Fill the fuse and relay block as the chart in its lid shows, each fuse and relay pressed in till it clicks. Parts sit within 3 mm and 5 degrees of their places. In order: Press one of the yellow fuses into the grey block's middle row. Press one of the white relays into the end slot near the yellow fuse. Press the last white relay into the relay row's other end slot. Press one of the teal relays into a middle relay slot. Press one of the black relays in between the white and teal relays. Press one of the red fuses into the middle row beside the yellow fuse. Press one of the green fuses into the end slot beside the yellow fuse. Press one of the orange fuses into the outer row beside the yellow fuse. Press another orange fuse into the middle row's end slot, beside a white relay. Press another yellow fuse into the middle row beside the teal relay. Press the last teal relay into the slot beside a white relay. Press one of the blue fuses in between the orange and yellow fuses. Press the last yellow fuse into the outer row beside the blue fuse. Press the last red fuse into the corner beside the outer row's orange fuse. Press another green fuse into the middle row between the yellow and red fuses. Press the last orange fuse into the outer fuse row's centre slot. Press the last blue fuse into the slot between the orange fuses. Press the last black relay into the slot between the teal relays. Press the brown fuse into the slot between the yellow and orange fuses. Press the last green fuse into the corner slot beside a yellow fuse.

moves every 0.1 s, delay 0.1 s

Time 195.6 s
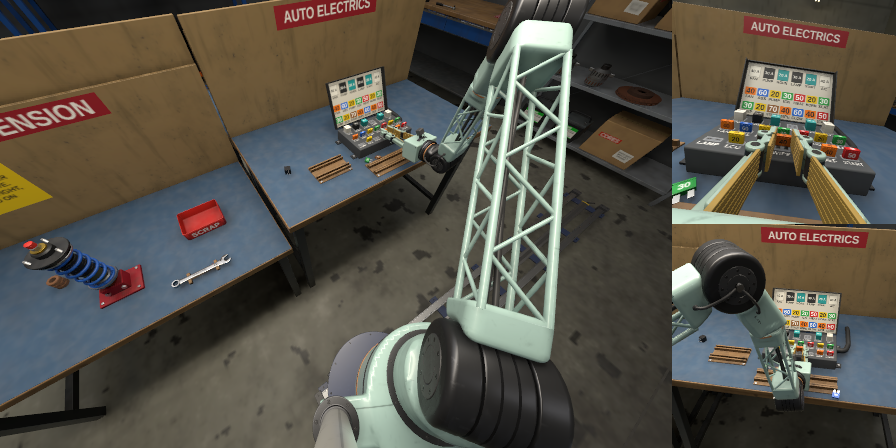C555 R563661502446516583584500554028e596536394

R500510500499501499500
R500514500498500498500
R500516500497500498500
R500516501
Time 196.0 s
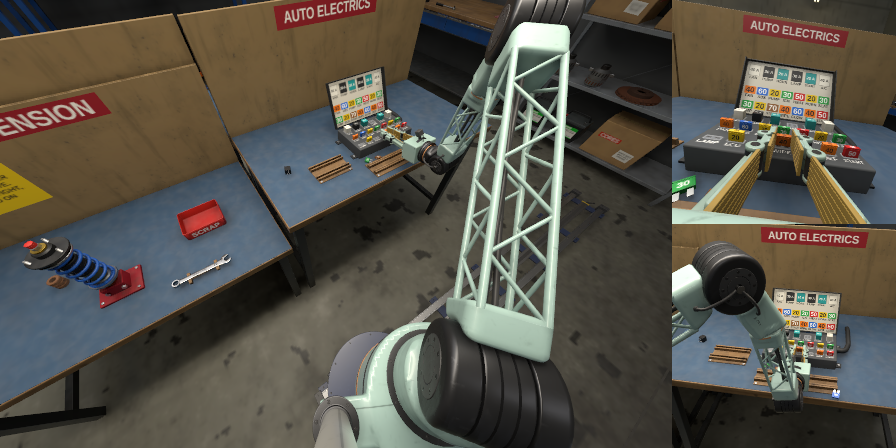C555 R564662502447516583584499554028e596537395

R500511500
R500505500498500499500
R500500500499500499500
R500499500
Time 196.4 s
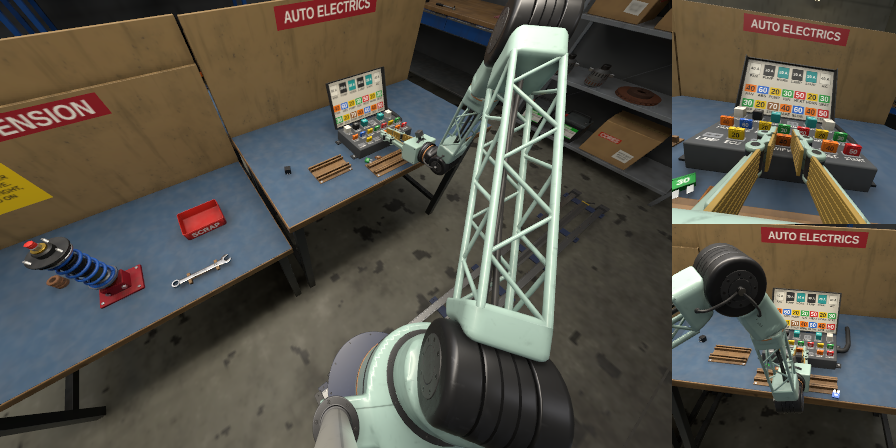C555 R564663502447517583584499554028e597538395

hold
hold
R501499499501500501510
R501499499501500501505
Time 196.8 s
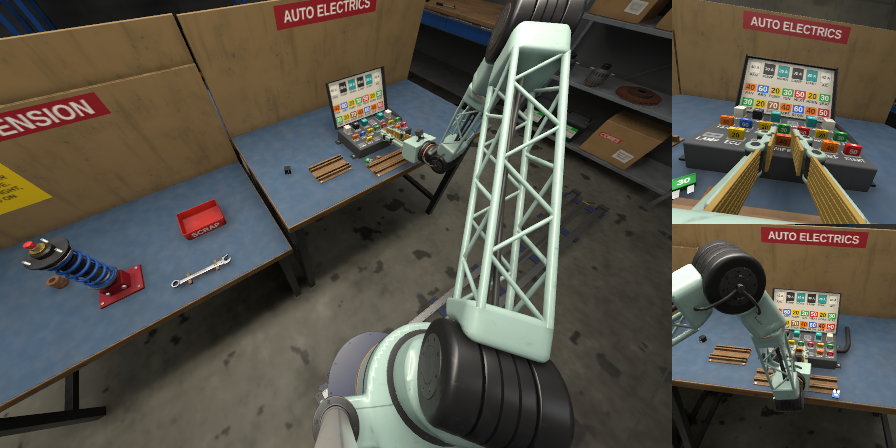C555 R563663502447518583584499554028e596536394

hold
R500499500
R500499500
R502498495
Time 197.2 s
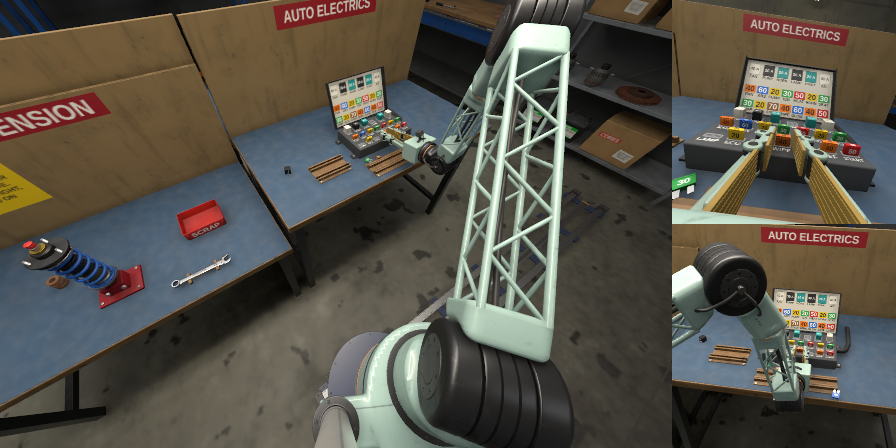C555 R564663502447517583584500554033e596537394

R506495490500500498500
R511489490501499493500
R513485491503497487500
R518486492506495477500
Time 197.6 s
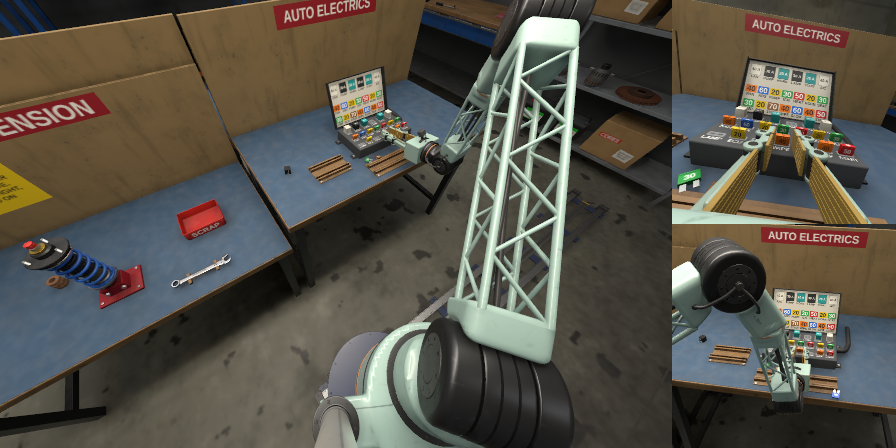C555 R566661498448518583584495554033e598533392

R523491492507492469503
R526495492508490464503
R527499492508488463503
R526502492507487463500
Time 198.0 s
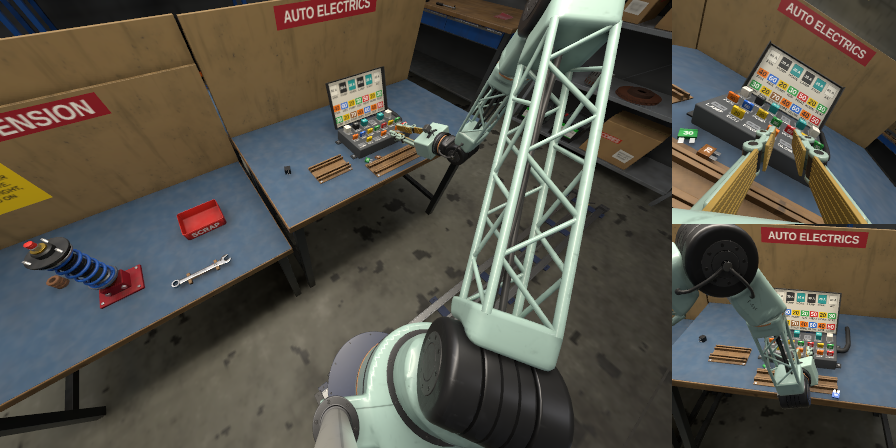C555 R575656495449531581568457559034e601521385

R527503493507485463500
R525504494506484463500
R526505495506483464500
R526505493505481465500
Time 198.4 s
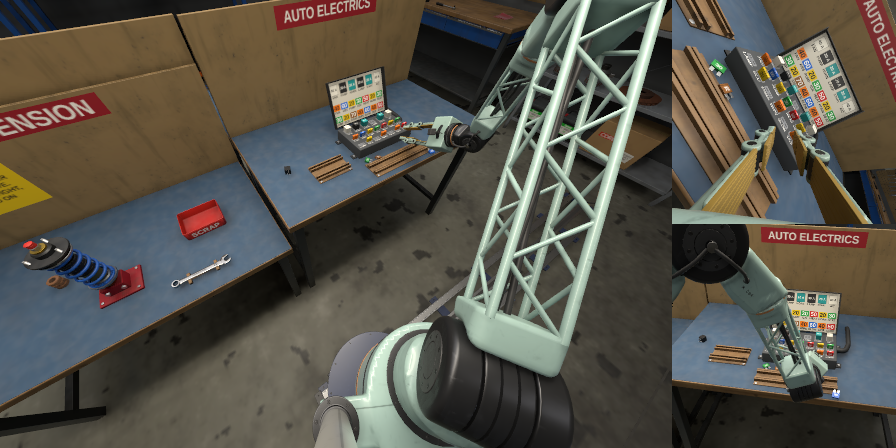C555 R586658492454548575521424562036e604512378

R526506494505479465500
R525507495504478466500
R524508495503477467500
R525508495502476468500
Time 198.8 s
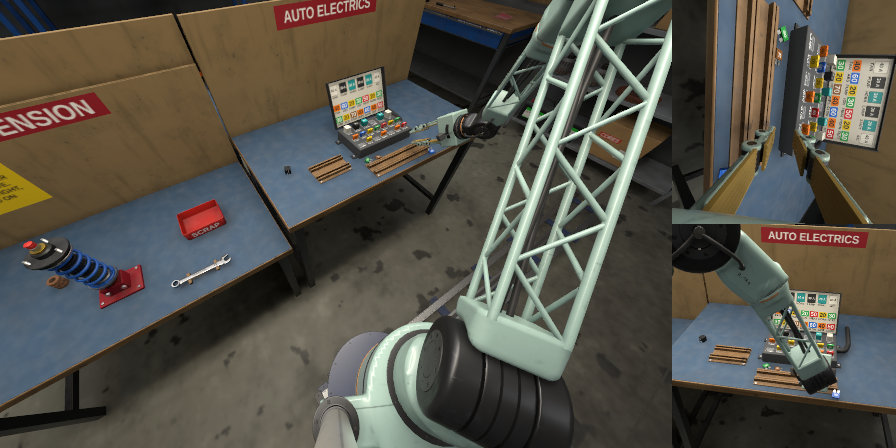C555 R597660489460564566463423552036e605507375

R525508494502474469500
R525509495501473471500
R524510495500472472500
R523511496500471472500
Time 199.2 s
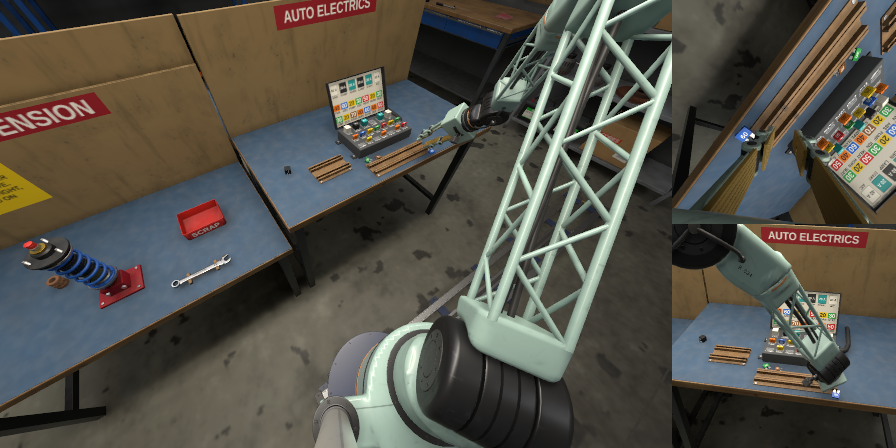C555 R608664487468577555418449524036e605506373

R523512496499470473500
R522512496498471476500
R520512496497473479500
R515513497497478484500
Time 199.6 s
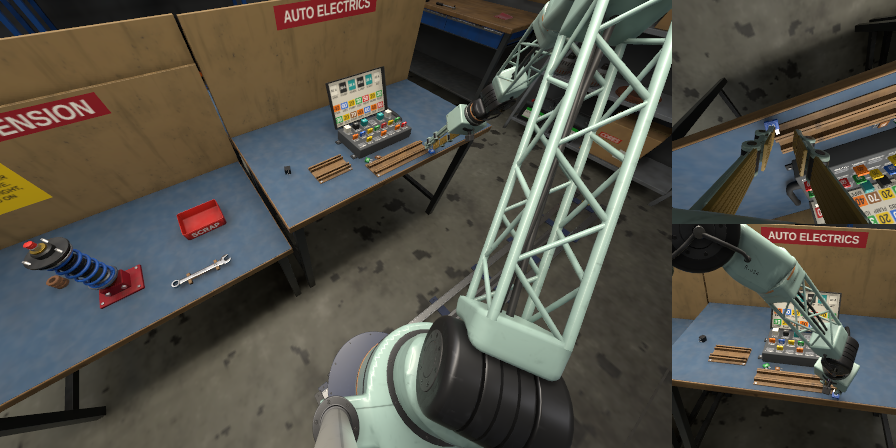C555 R619668485478588543403484483036e605508375

R510513499498484488500
R505508500499492493500
hold
hold
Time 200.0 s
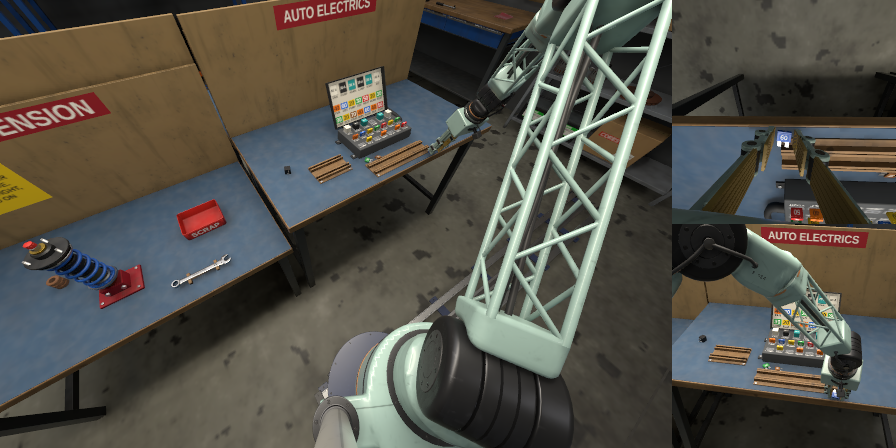C555 R624673484483592536409500458036e605511377

hold
hold
hold
R499504501499499500500
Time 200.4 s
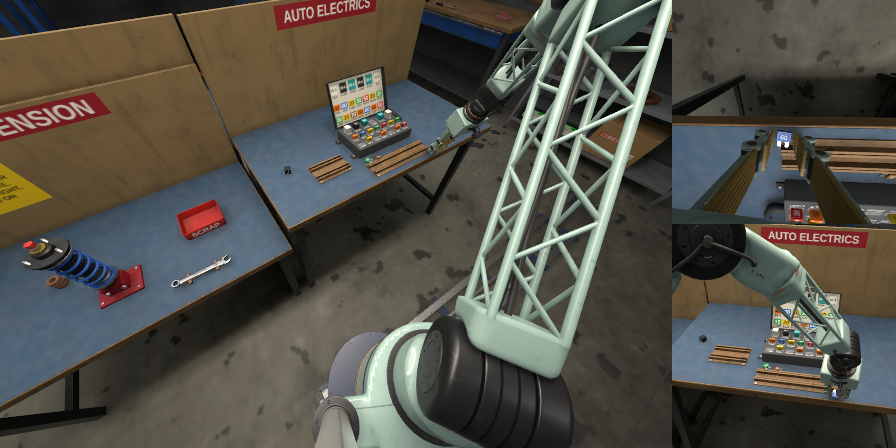C555 R624673484484592536409500459036e604511378

R498507502498499500500
R498508502
R499506502
hold
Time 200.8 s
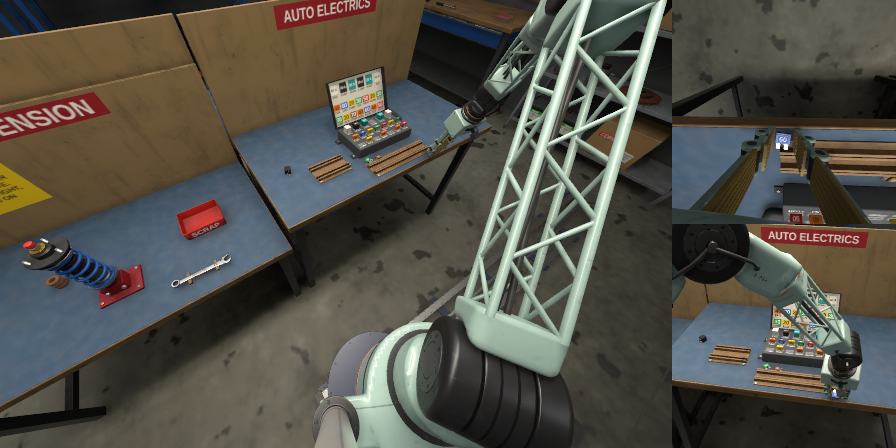C555 R623675485484593534409499458036e604513379

hold
R500500499500500500482
R500500500
hold
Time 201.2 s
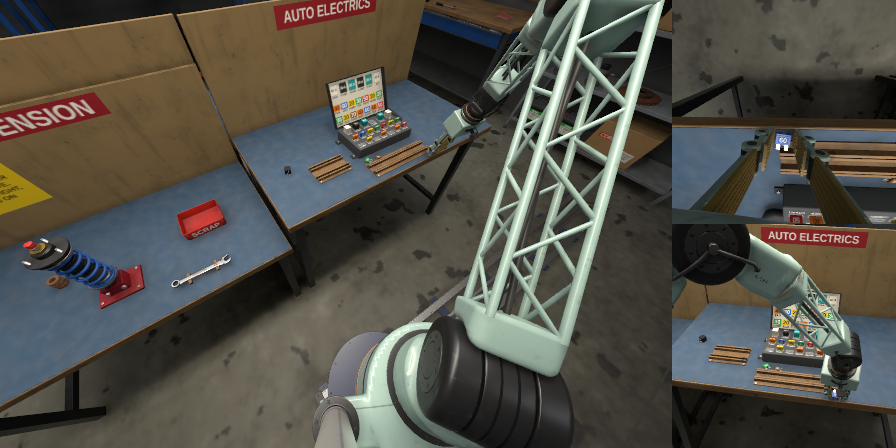C555 R623676485484593534409499458036e604514379

hold
hold
hold
hold
hold
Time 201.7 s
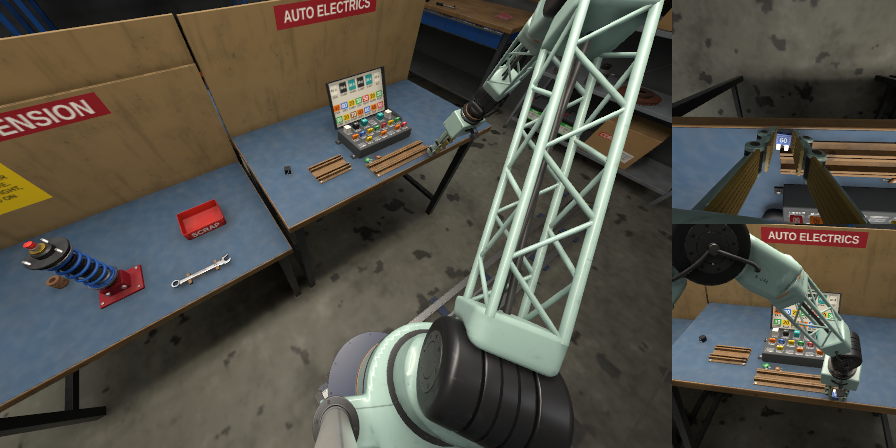C555 R623676485484593534409499458029e604514379

hold
hold
R501497499
R501492498500501501500
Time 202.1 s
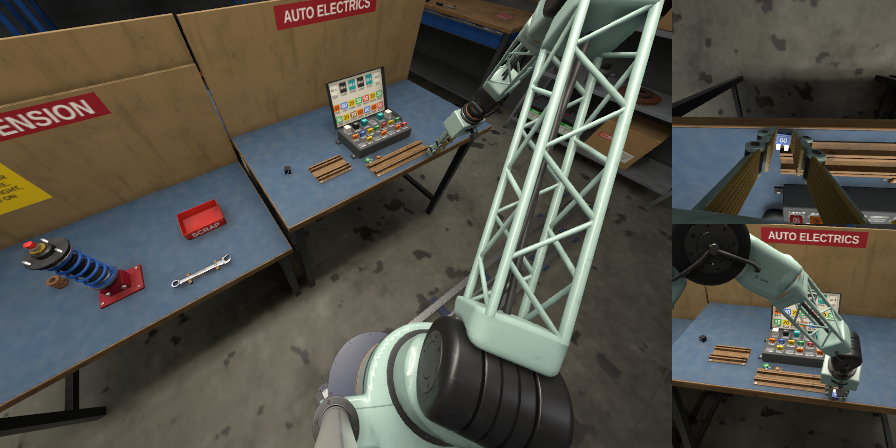C555 R623676485484593534409499458028e604514379

R498484498500505504500
R494478500500511508500
R488474503499517515500
R484474505498522521500
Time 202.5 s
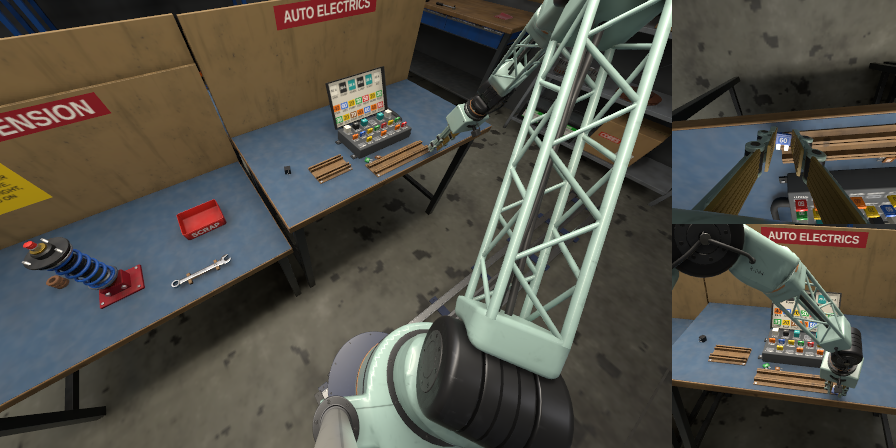C555 R622668485481591536405492469028e604510377

R481477508497525525500
R480479509496526527500
R479481510496526528500
R479483510496525529500
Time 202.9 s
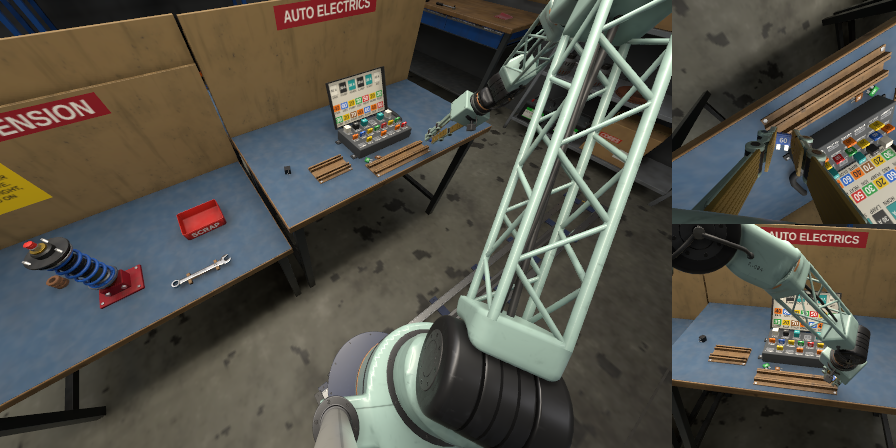C555 R614658488465584541409459507028e606507374

R479485510495524530500
R479486510494523530500
R479487510494522531500
R479488510494521531500
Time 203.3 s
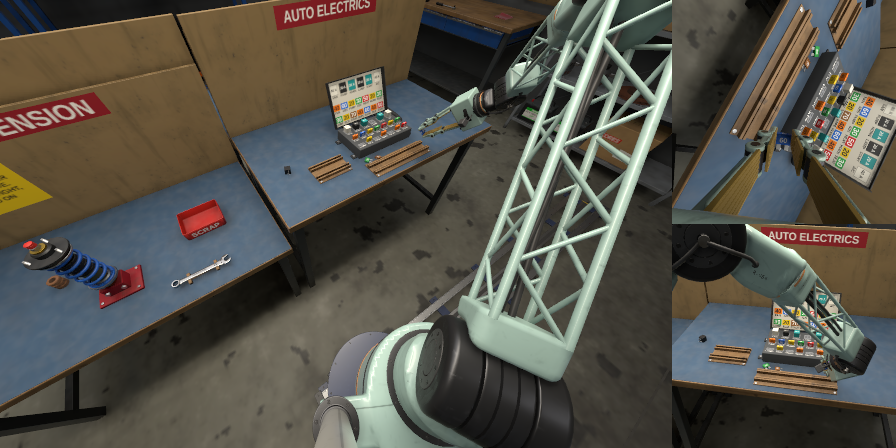C555 R605652492450571550441430540028e609509374

R479489510493520531500
R479490510492519532500
R479492510492518532500
R480493510492518532500
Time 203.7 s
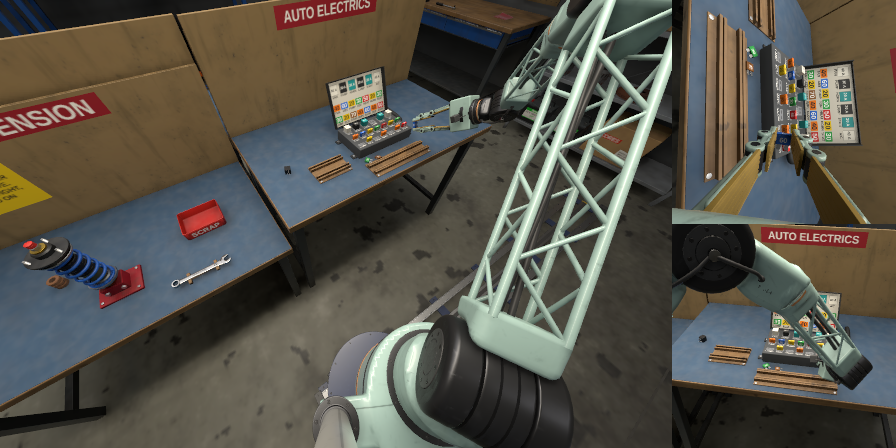C555 R596647496439553560490421560028e612513375

R479494510491517533500
R478496511491517533500
R477499511491516534500
R477501511491515534500
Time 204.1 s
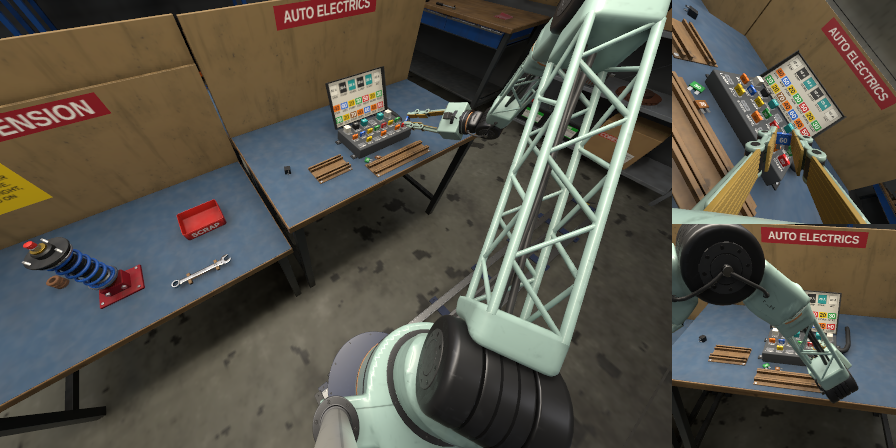C555 R587645501436533570541437566028e612520379

R478506511490514534500
R478511511490514534500
R478520510491513531500
R481528509492511527500
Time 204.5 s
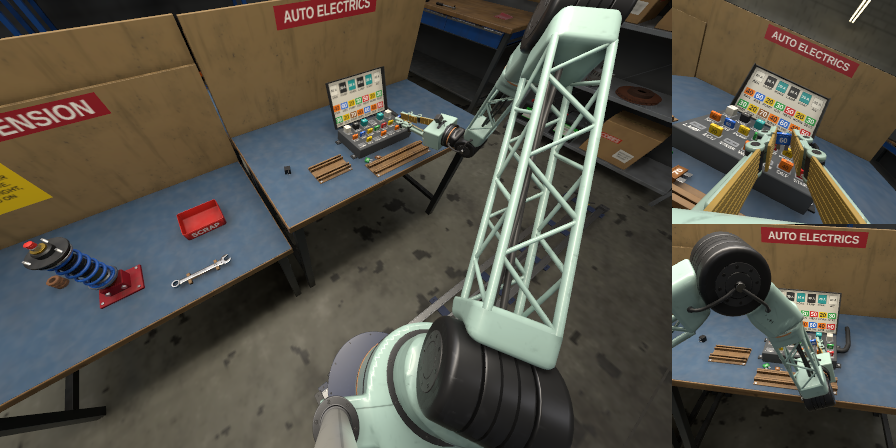C555 R578648505441514579576477561028e607529387

R487532506495508519500
R493529503497504510500
R497517501
R499506500499500501500
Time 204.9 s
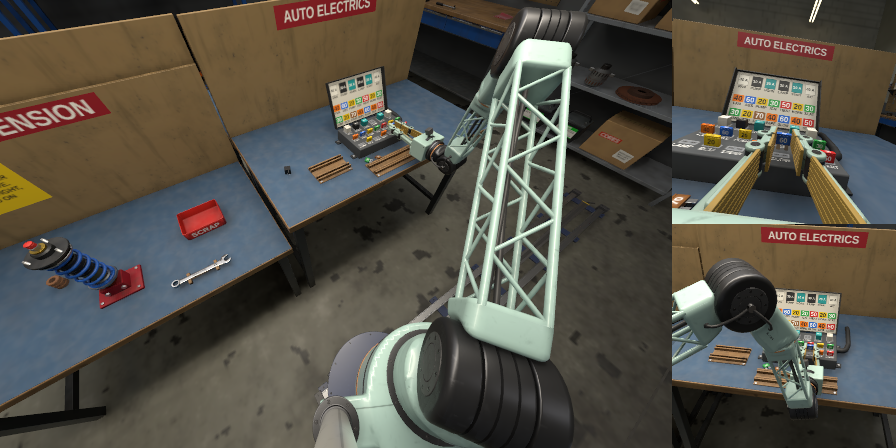C555 R573659508446506584584500554028e603544395

hold
hold
R500502500
R500504500
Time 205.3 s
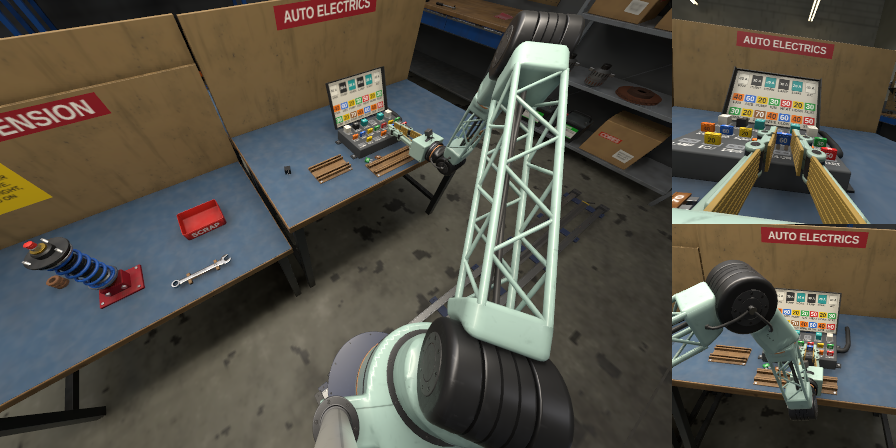C555 R573660508446507584584500554028e603545395

R501505501
R500505500
R500505500
R500506500
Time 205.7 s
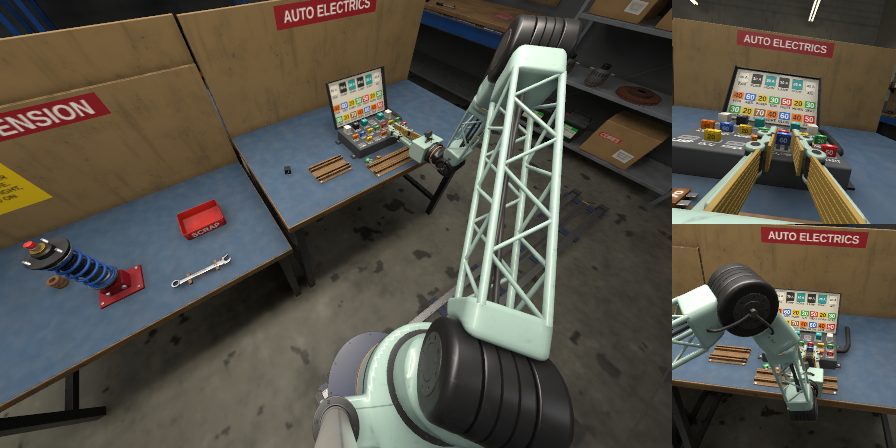C555 R573662508446506584584500554028e604547396

hold
hold
hold
R500506501499500499500
R500510501
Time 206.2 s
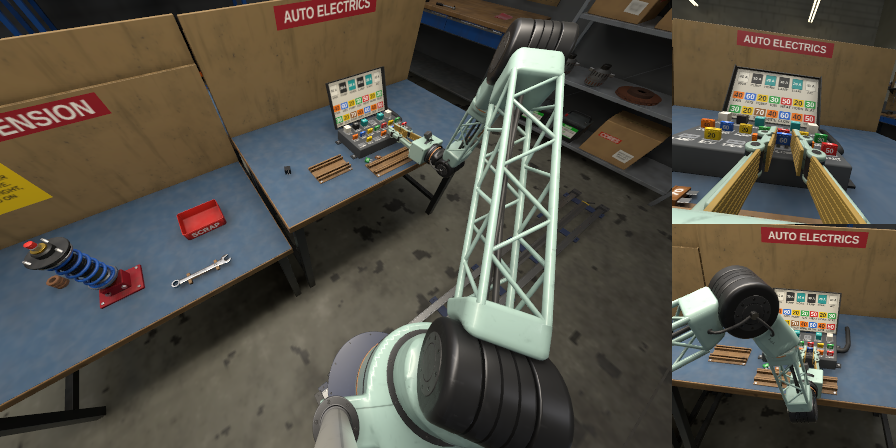C555 R573662508446506584584500554028e604548396

R500513501498500498500
R500516501497500498500
R499516501
hold
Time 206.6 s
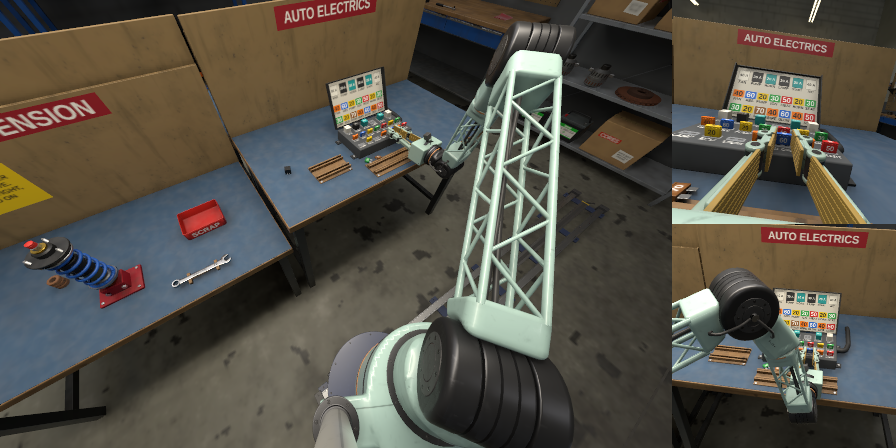C555 R573665508446506584584500554028e604550397

R500507501497500498500
R500502501498500499500
R500501501
hold
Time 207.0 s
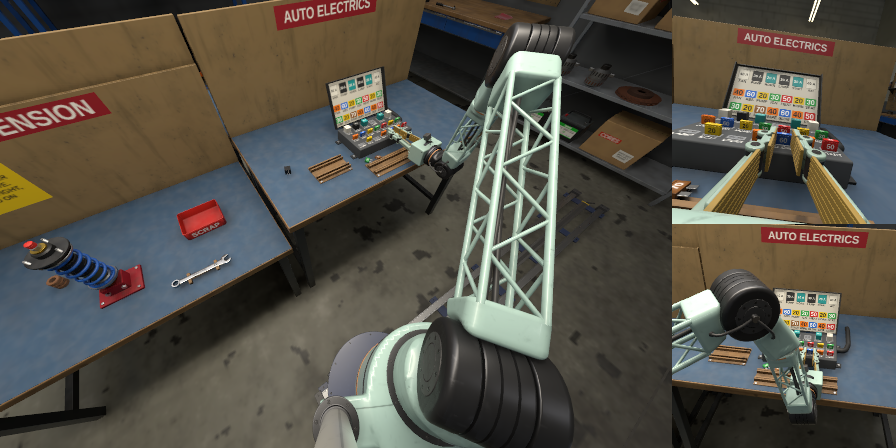C555 R573665508446506584584500554028e604550396

hold
R500501500500500500510
R500501500500500500505
hold
